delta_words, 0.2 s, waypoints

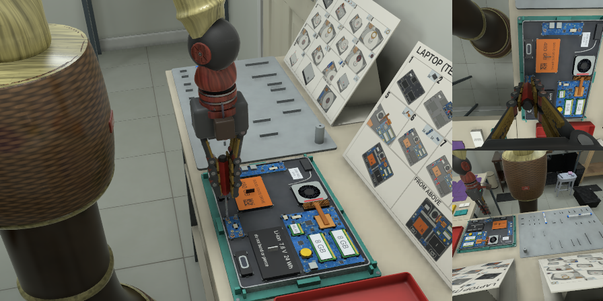R -29 581 744, 2 100 0, 97 -1 22, 16. Camera 1539, -3 56 83, 100 5 0

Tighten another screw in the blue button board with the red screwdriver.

R right 1 cw 27 tipleft 1 close 16
